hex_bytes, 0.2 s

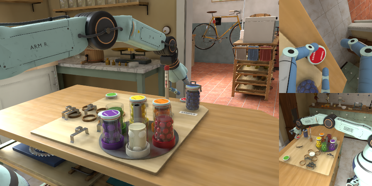R 188 312 1017, 38 85 38, 92 -38 -6, 74, tips 0 -26 147, 38 22 147, -56 33 147. Base. Camera 366, -1 30 95, 100 4 0

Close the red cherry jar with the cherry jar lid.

7F97EE82E8097F87F079D800800800800800800800800800800800800
